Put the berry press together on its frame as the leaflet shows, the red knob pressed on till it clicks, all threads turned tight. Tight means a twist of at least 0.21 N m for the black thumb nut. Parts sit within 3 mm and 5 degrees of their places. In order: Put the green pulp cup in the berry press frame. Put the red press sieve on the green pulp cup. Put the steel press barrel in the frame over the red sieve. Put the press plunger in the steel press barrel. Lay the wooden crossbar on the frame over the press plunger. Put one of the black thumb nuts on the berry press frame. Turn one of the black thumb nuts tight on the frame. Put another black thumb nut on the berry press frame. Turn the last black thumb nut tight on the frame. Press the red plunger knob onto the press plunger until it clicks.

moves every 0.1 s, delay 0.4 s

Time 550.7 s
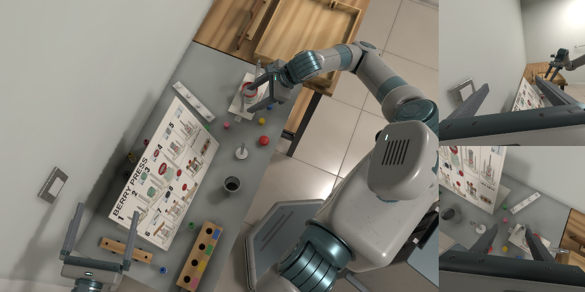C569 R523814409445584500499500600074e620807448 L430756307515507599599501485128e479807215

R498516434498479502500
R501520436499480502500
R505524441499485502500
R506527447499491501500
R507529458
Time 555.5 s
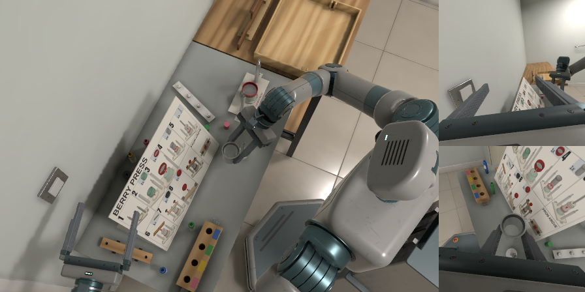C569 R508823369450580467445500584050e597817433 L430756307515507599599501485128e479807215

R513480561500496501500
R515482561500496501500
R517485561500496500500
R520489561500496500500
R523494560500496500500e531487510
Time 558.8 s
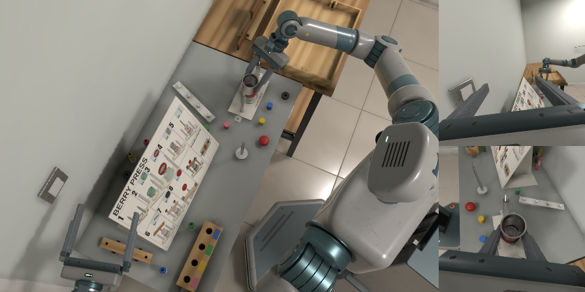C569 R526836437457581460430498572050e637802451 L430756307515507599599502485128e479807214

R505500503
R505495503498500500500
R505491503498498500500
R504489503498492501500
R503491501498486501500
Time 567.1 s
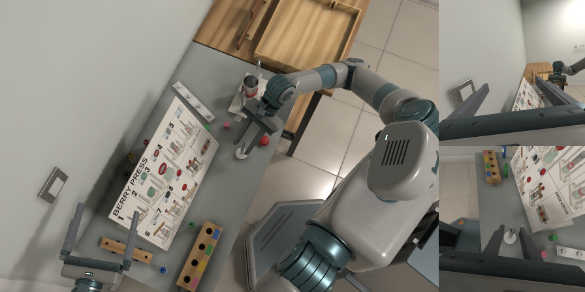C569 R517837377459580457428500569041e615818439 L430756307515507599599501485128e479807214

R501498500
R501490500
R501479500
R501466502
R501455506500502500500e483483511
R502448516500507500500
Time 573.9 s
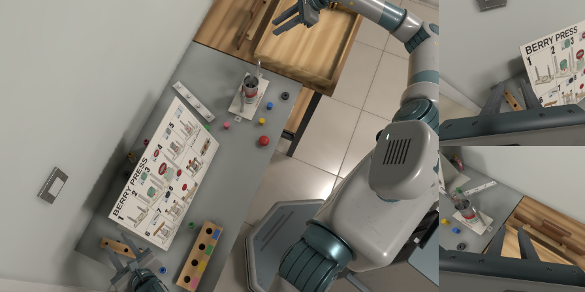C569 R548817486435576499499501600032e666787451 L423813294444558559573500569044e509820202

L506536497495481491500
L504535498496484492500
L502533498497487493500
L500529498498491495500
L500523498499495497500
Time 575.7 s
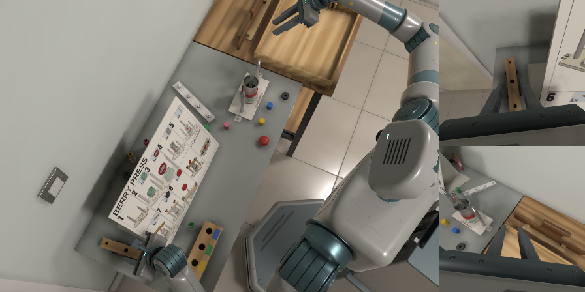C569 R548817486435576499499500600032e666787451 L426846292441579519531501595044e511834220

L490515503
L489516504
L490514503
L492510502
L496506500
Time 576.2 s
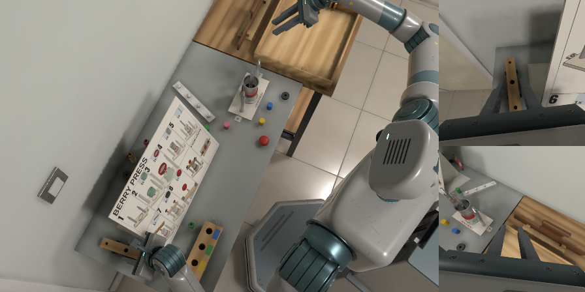C569 R548816486435576499499500600032e666787451 L424848292441579519531501595044e511834221

hold
L500500499
hold
hold
L500499499500500500460
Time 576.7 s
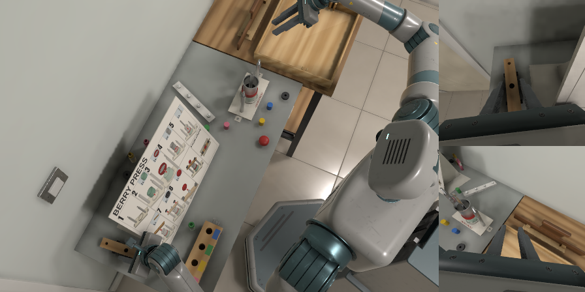C569 R548816486435576499499500600032e666787451 L420853293441579519531501595044e511835222

L500499499500500500460
L500499499500500500468
hold
L501494499
L501484499
L501470499
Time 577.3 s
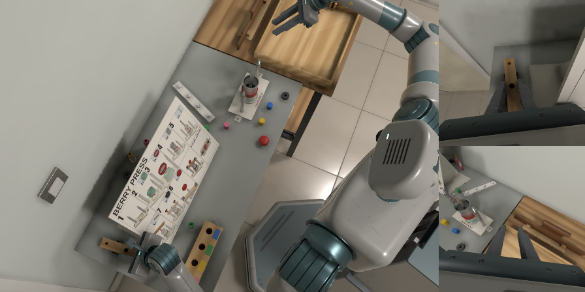C569 R548816486435576499499500600032e666787451 L420853293441579519531501595031e511835222

L501456499
L501445499e462478497
L500437499e449460484
L500433499500502500500e441440471
L501431500500505499500e440425463
L502430500500509499500e447413459
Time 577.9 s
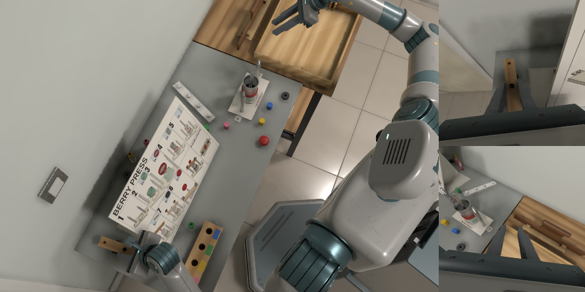C569 R548816486435576499499500600032e666787451 L421845293441579519531501595031e506833223

L502429501501512499500e458415464
L504430503501515499500e468428475
L508431508501518499500e473442489
L515436516500519500500
L524443527500519500500
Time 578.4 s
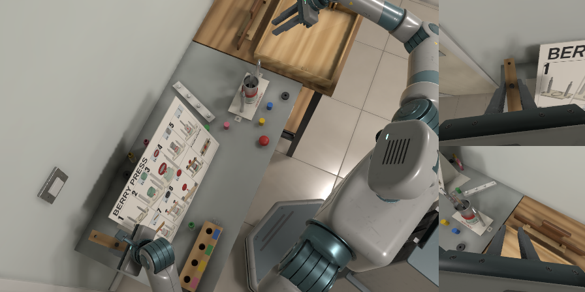C569 R548816486435576499499500600032e666787451 L420816294442579521536501593031e483808211

L532456537500519500500e474450507
L536470543501518500500e476464514
L538482546501517499500
L541491551502517499500
L543497556501518499500e472511551
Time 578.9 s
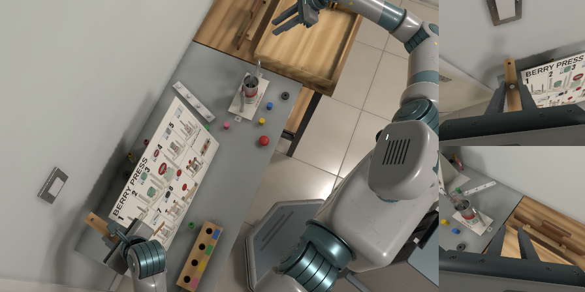C569 R548816486435576499499500600032e666787451 L425788299449579535557501582031e470782206

L544501558501519500500e474510553
L544503558500519500500e476512557
L544505558501520500500e480509555
L544506558501519499500e482507555
L543508557501519499500
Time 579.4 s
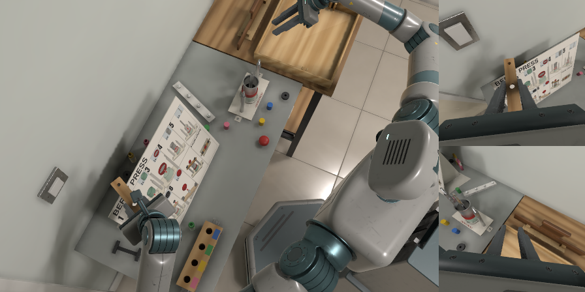C569 R548816486435576499499500600032e666787451 L442780319460579547576501564031e459775219

L543509557501519499500
L543510556500519500500
L542510556500519500500
L542511556500519500500
L542511556501519500500
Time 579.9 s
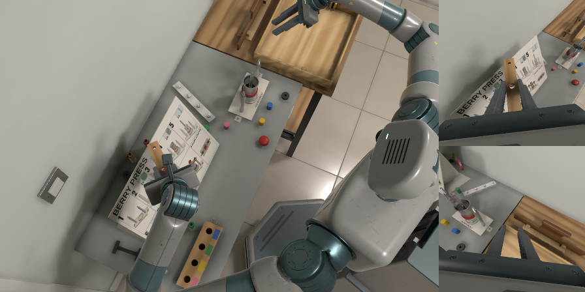C569 R548816486435576499499500600032e666787451 L460783345475579556592500540031e450778244

L542512556501518500500
L541512555501518500500
L541513555501518500500
L540513555501519500500
L540513555501519499500
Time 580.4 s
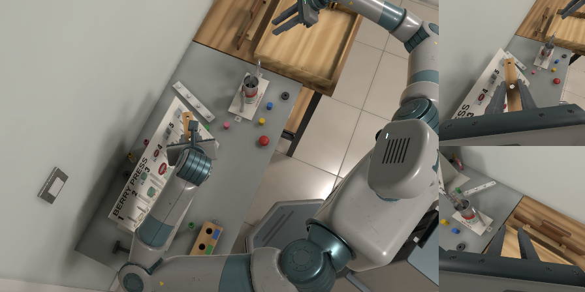C569 R548816486435576499499500600032e666787451 L479788370492579560599500512031e449785272

L540513554501518499500
L540514554501517500500
L539514554501516500500
L538515554501514500500
L537515554501511500500
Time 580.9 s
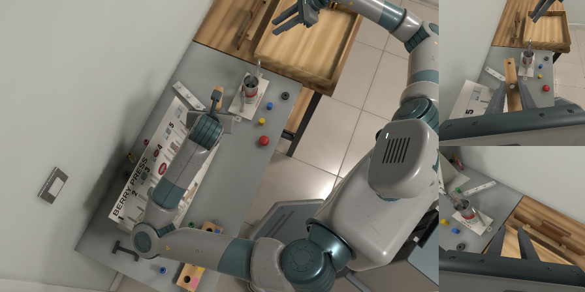C569 R548817486435576499499500600032e666787451 L497794395509579560599500484031e455790296

L535516552
L532515550
L528514543
L522513536501500500500
L515513524
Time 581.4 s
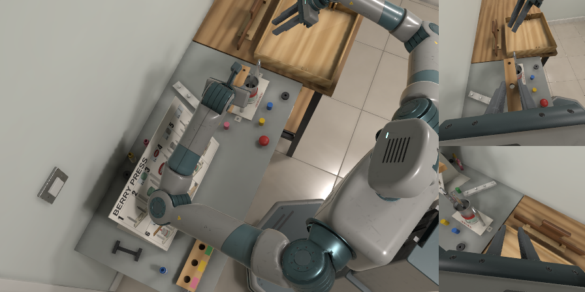C569 R548817486435576499499500600032e666787451 L515801419524579556592500461031e465792318

L508512514
L503508505
hold
hold
hold
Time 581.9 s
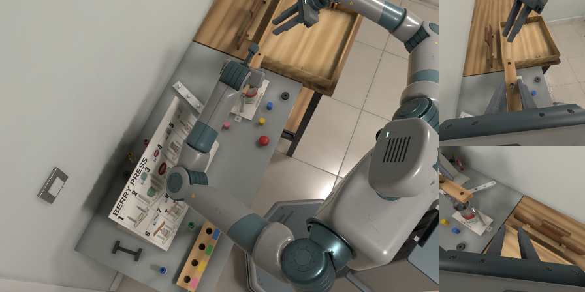C569 R548817486435576499499501600032e666787451 L527808438525579555591500459031e476793333

hold
L500499499
L500499498
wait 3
L500499498
L499501498
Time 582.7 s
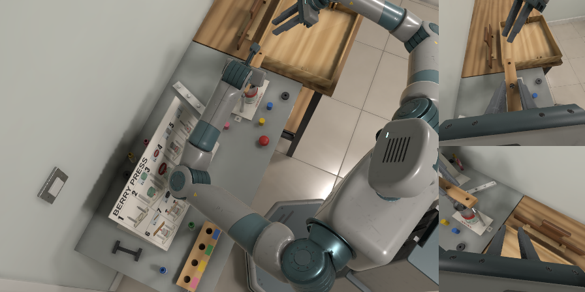C569 R548816486435576499499501600032e666787451 L528810440525579556591500459031e477794333

L499503498
L500506498
L500508498
L500511498
L500514498e505512496
L500516499
L500517499
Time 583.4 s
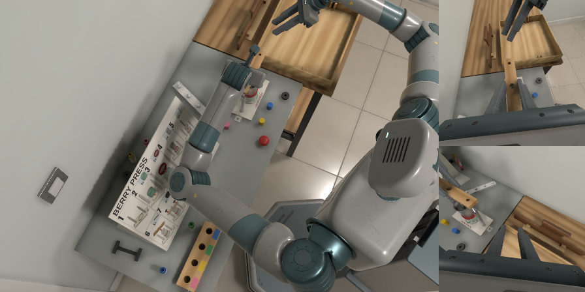C569 R548816486435576499499501600032e666787451 L527812439525579556591500459031e477795332

L500515499
L500513498
L500511498
L500508498
L500506499
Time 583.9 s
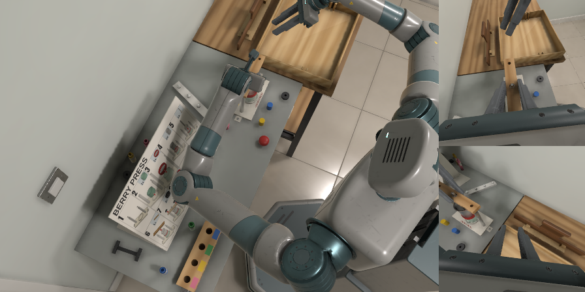C569 R548816486435576499499500600032e666787451 L527819439525579556591500459031e479799331

hold
hold
hold
R503503490500499499516 L500500498500500500522
R506507480500497497500 L499499497
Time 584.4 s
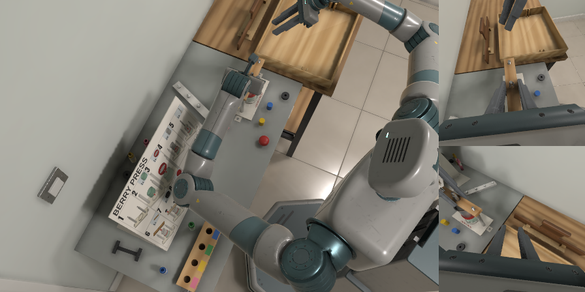C569 R548816486435576499499501600032e666787451 L527823439525579556591500459031e479802329

R508512472501492494500 L496495490
R509513468501488491500 L493488482
R510516465502485488500 L488482471
R511516463502483486500 L484478462
R512518462503482485500 L480475454
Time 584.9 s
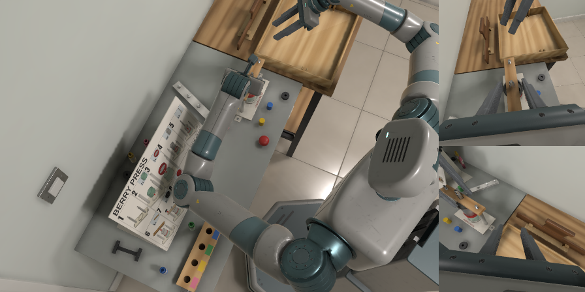C569 R549818482437578498497501600048e667786451 L527823439525579556591500459053e479802329

R512518462504482485500 L478473449
R512519463505482485500 L476474449
R512518463506481485500 L475475451
R512519465506482486500 L471477451500500499500
R511520465507482486500 L468477449
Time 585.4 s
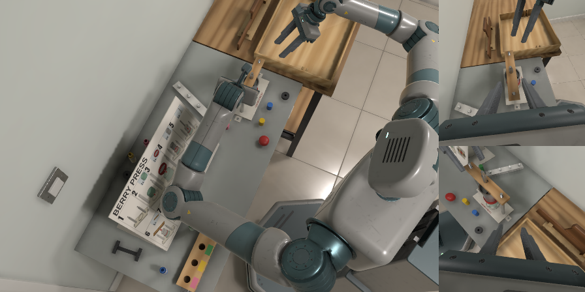C569 R554826467454588488474500596048e665786452 L521815425525579557591500459053e472801320

R511520467508482487500 L464478448501499499500
R510520467509482487500 L463478447502498499500
R509521470509482488500 L462480448503497498500
R507521473508484489500 L462480448504497498500e488494437
R506520478507486491500e479509500 L461481449504496498500
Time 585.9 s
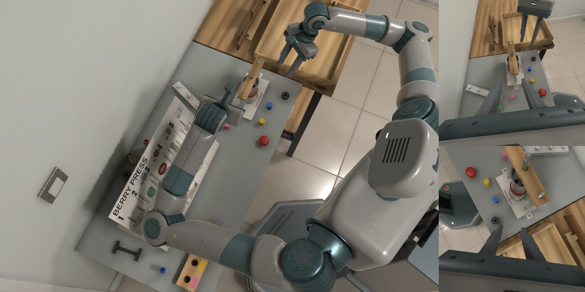C569 R558835452478597487449500586048e657789454 L508805403525578557592500460053e460796302

R504519482506489493500e483503502 L461482449504496499500
R502518486505492495500e489501502 L461482449504496499500
R500517489 L461483449503497499500
R500511493 L460484450504497498500
L458485451504497498500
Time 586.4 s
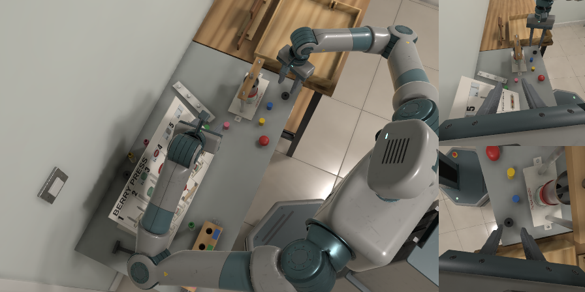C569 R561845440496600496429500570048e647794454 L491796381524574563594500465053e453793275

R501501499 L458487451504496499500
L458487450503496499500
L458489451503496499500
L457490451504497499500
L456491452504497499500
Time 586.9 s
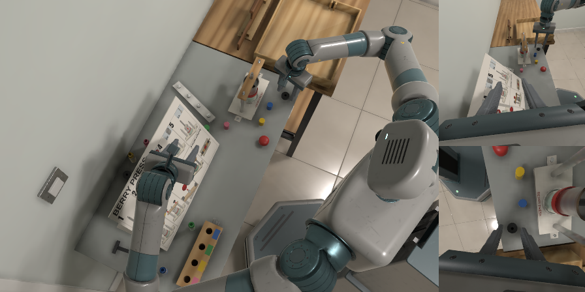C569 R561850437500600499425500566048e644795454 L472789360522570568595500470053e453787244

L456493451504496499500
L455495452504496499500
L455497453504496500500e520475464
L454499454504496500500e518479471
L454502454503496500500
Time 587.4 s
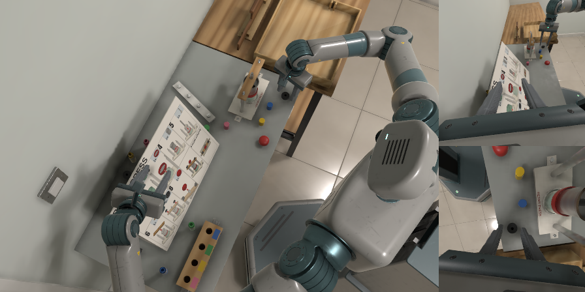C569 R561850437500600499425500567048e644795454 L453785338519565573597500475053e461777217

L452505455503496499500
L452510457503496499500
L452517460503497500500
L455525465502498500500
L462533475
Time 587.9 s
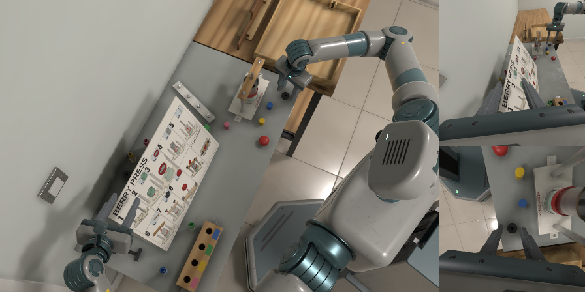C569 R561850437500600499425500567048e644795454 L432785318516560578598500480053e470765200

L471540487
L484542501
L495539510
L502531513
L503521511
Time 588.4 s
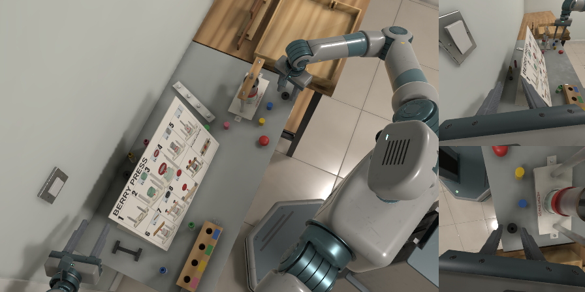C569 R561850437500600499425500567048e644795454 L411794303514557581599500484053e471770199

L503512506
hold
hold
hold
hold
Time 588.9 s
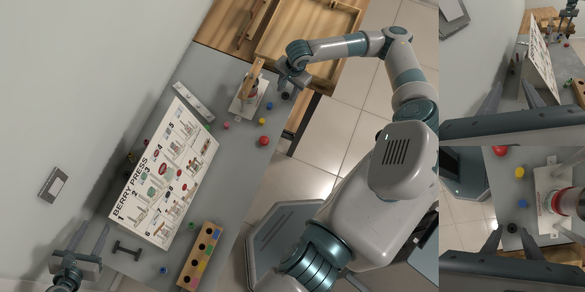C569 R561850437500600500425500567048e644795454 L409809306514557581599500484053e470779205

hold
R501500500
R501500501 L503498501
R502500501
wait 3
R501504500
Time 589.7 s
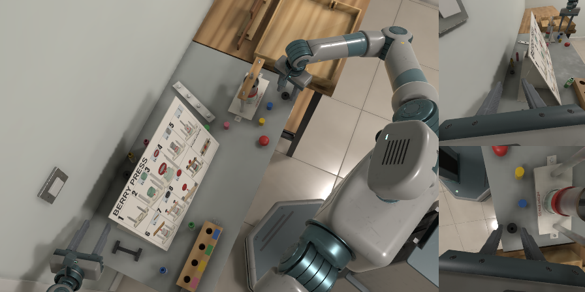C569 R561850437500600499425500567048e644795454 L409810307513557581599500484053e470780205

R501509500
R501513500500499500500
R501513500
R501512500
R501509500
R501505500
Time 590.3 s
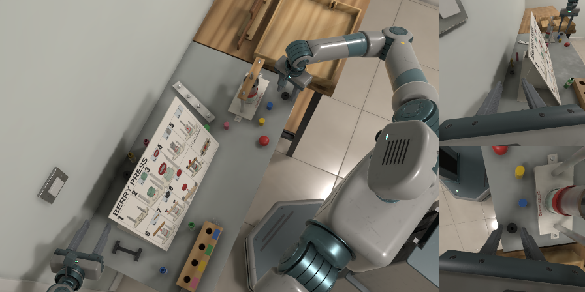C569 R562852437500600500425500567048e645795454 L409810307513557581599500484053e470780205

hold
hold
hold
R501500500501500500460
R501499500500500500460
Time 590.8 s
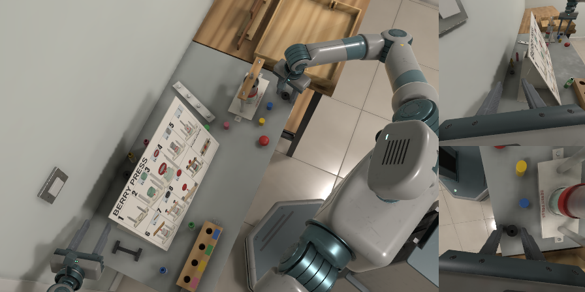C569 R561857437500600500425500566048e645797453 L409810307513557581599500484053e470780205

R501499500500500500460
hold
R501494500
R502485500500499500500
R501473500500490500500
R500463501500476500500
